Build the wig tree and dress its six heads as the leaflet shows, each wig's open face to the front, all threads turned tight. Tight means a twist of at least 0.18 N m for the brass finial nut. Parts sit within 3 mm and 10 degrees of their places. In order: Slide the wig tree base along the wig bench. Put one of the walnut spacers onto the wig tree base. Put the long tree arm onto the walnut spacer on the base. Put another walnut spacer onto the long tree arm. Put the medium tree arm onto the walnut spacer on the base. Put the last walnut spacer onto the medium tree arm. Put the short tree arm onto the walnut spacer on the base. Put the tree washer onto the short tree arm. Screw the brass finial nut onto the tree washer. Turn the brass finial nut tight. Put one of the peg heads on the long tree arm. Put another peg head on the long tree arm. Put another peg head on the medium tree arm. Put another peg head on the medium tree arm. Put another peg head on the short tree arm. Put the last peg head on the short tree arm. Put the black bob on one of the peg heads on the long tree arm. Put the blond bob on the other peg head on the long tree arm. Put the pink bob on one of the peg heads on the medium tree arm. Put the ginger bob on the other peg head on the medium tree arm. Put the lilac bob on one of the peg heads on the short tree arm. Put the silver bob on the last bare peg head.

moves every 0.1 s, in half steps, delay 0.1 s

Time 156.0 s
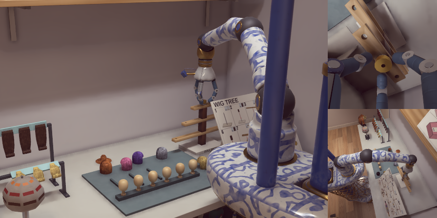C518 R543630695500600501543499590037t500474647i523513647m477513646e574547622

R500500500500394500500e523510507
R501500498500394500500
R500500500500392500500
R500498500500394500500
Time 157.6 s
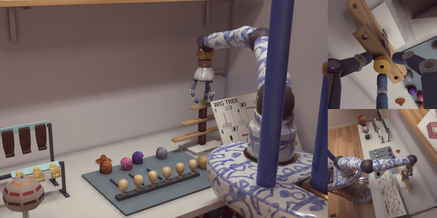C518 R543630695499600501468501405037t500474647i523513647m477513646e587556627

hold
hold
Rt500506500i495497500m504498500
hold
Rt500506500m504498500
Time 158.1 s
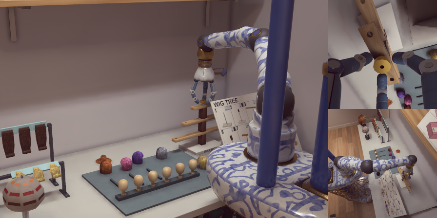C518 R543630695500600501478501402035t500475647i522513647m477512646e588557627

Rt500506500i495497500m504498500
Rt500506500i495497500m504498500
Rt500501499i499499499m504498500
Rt500503498i497498498m501499499
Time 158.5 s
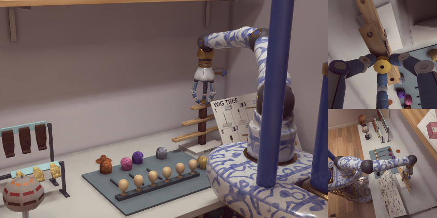C518 R543630695500600501478501402025t500481648i517510648m482510647e588557627

Rt500508497i492495496m506497497
Rt500512496i487492494m510494495
Rt500512495i486492493m511494494
R499500497500524500500i487492494
R499500497500566500500
R501498498500596500500t500510496i489494495m509494496
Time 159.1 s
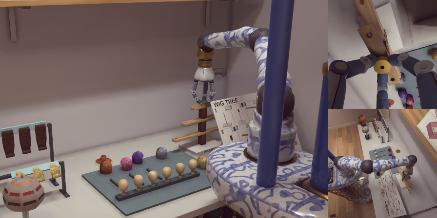C518 R543630695500600501471501404022t500482647i517509647m484510646e587556627

R500498500500606500500t500511495i487493494m510493495
R500500500500608500500t500512494i486493493m512492494e491492496
R500498500499608502500t500513494i485492492
R500498500499608502500
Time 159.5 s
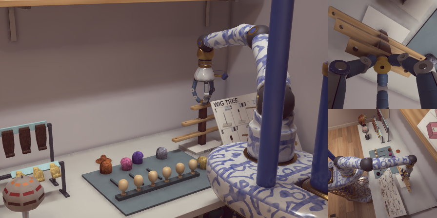C518 R543630695500600501420501440022t500482647i516509647m483510646e585554626

R500498500500608500500
R498498499500606500500
R500498500500606500500
R500500500500608500500e487494495
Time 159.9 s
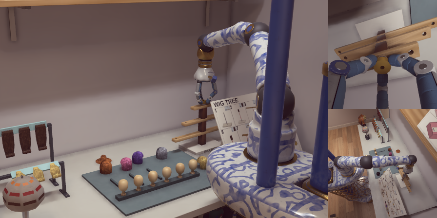C518 R543630695500600501403499525022t500482647i516510647m483510646e582551625

R500498500500608500500
R500498500499606502500
R502500501499606502500
R502498501500608500500
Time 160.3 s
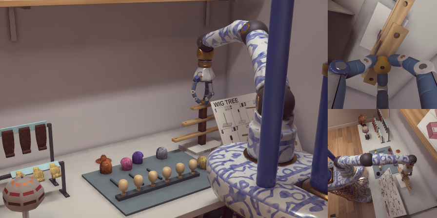C518 R543630695499600501450499586022t500482647i516510647m483510646e579549624

R502498501500608500500
R503500499500608500500
R503500499500608500500e486494497
R503498499498608499500
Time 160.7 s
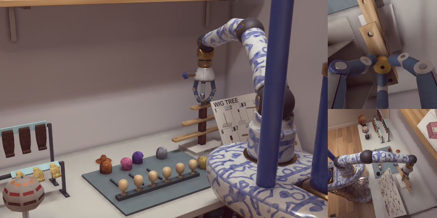C518 R543630695499600501517499598022t500482647i516510647m484510646e574547622

R503498499500608500500
R501500498500606500500
R503498499500606500500t500512495m512490493
R503498499500606500500
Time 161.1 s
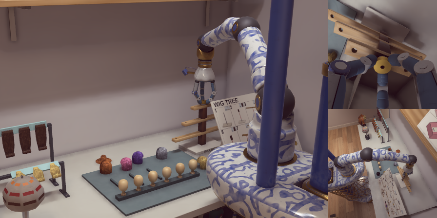C518 R543630695499600501588500548022t500482647i517510647m484510646e571546621

R501500498500608500500e486496497
R501500498500608500500
R501500498500606500500
R501498498500608500500
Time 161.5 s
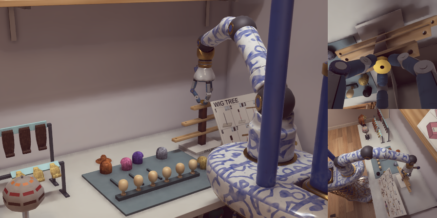C518 R543630696499600501596501471022t500482647i516509647m484509646e567546620

R501498498498608499500
R501498498500584500500
R501498498500540500500
Rt500511495i487493494m510492495
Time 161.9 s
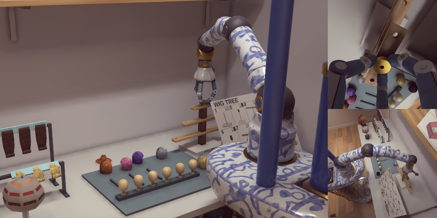C518 R543630695500600501551501414022t500482647i516509647m483509646e563545619

Rt500510496i489494495m508493496
Rm508494496
Rt500505498i495497498m504497498
Rt500501500i499500500m501500500
Rt500499500i501500500m499500500
Rt500499500i501501500m499501500
Rt500498499i502501499m498501499
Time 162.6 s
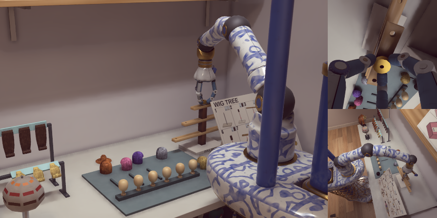C518 R543630695500600501548501412026t500479648i518510647m482510647e562545619

Rt500498499i502502499m498501499
R500500500t500493499i505503500m495503500
Rt500494499i504503500
Rt500496500m497502501
hold
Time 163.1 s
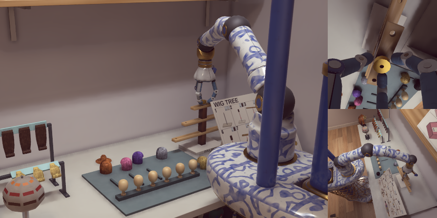C518 R543630695500600501548501412035t500474647i522512647m478512646e562546619

R500500500500476500500t500501500
R500498500500434500500
R500498500500404500500
R500496500500396500500e526500506
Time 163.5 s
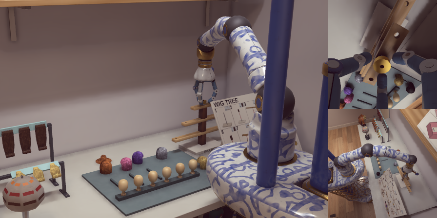C518 R543630695500600501566501425038t500473647i523513647m477513647e563546619

R500498500500392500500
R500498500500394500500
R501500498500392500500
R501500498500392500500
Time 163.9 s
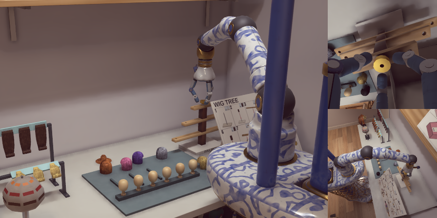C518 R543630695500600501600500493037t500473647i523513647m477513647e568546621

R500500500500392500500
R500500500500392500500
R500500500500394500500e525508508
R500498500500394500500
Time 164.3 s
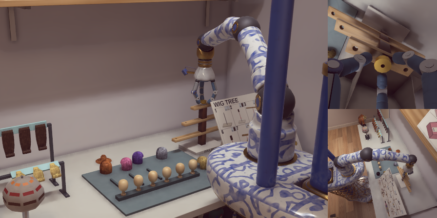C518 R543630695500600501574499567037t500473647i523513647m477513647e572546621

R500498500500392500500
R498500499500392500500
R500500500500392500500
R502500501500394500500
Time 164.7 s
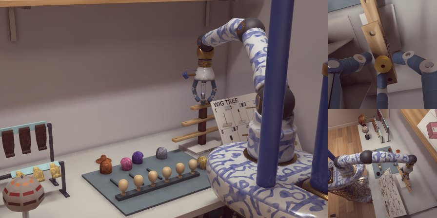C518 R543630695500600501504499600037t500473647i523513647m477513647e576548623

R500500500500394500500
R500500500500394500500e521512508
R500500500500394500500
R500500500500394500500
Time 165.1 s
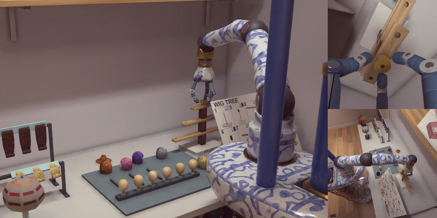C518 R543630695499600501432499573037t500473647i523513647m477513647e580550624

R498498499501392498500
R501500498500394500500
R501500498500394500500
R500500500500392500500e517516506
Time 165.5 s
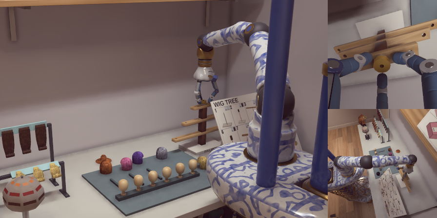C518 R543630695499600501400499502037t500473647i523513647m477513647e583552625

R500500500500392500500
R500502500500392500500
R500502500502394501500
R498502499502392501500
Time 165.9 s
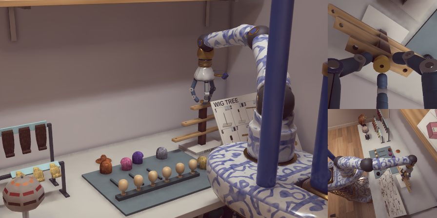C518 R543630695499600501428500430037t500473647i523513647m477513647e586555626

R500502500501416498500e511514504
R500500500501458498500
hold
hold
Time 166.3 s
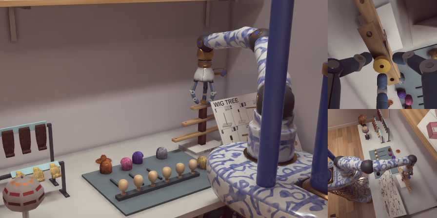C518 R543630695500600501478501402037t500473647i523513647m477513647e588557627

Rt500505500i496497500m505498500
hold
Rt500505500i496497500m505497500
Rt500505500i495497500m505497500
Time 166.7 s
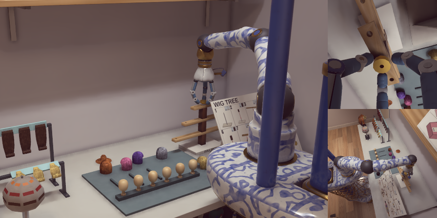C518 R543630695500600501479501402031t500477647i521512647m480512647e588557627

Rt500505500i495498500m505497500
Rt500499500i495498500m505497500
Rt500503499i497498499m503498499
Rt500507497i492495496m508496496
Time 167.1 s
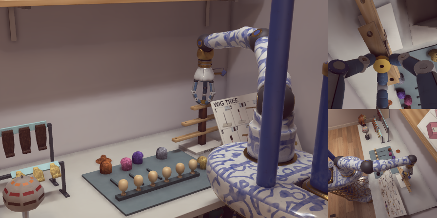C518 R543630695500600501478501402024t500479647i517510647m484510648e588557627

Rt500512495i488493493m512493493
Rt500510496i490494494m510495494
R500500500499524502500
R500498500499566502500
R500498500500596500500t500508497m508494496
R501498498500606500500t500509496i489495495m509493495
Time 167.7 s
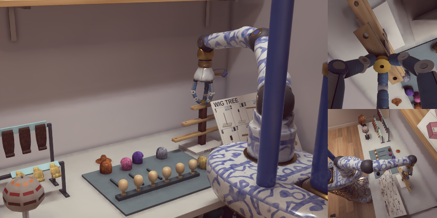C518 R543630695499600501457500410022t500480647i517509646m485510646e587556627

R501498498500608500500t500510496i487494494m510492494
R500498500498608499500t500511495i486494493m512491493e490494494
R500498500500606500500i486493493m513491493
R501498498500608500500t500511495
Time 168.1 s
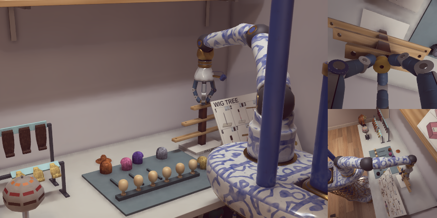C518 R543630695500600501410500457022t500480647i517509646m484509646e584553626

R501498498499608502500
R501498498499608502500
R501498498500606500500
R501498498498608499500
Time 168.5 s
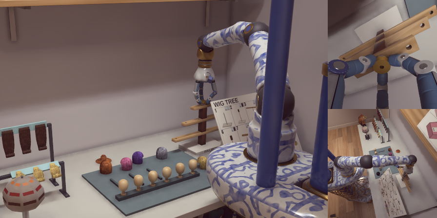C518 R543630695499600501410499544022t500481646i516509646m484510647e581551625

R501498498500606500500e488494498
R501498498500608500500
R501498498499608502500
R501498498499606502500
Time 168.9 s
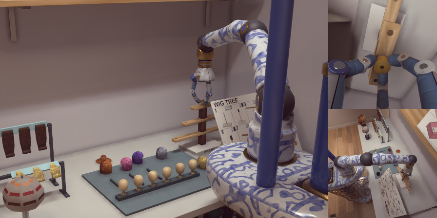C518 R543630695500600501469499595022t500481646i516510646m484510647e578549624

R501498498500608500500i487492493m514489492
R499498497500608500500
R499498497500606500500
R501498498500606500500
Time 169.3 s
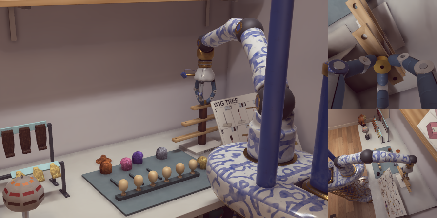C518 R543631695500600501546499589022t500481646i517510646m485510647e574547622

R499498497500608500500e487496495
R499498497499606502500
R499498497499608502500
R499498497500608500500
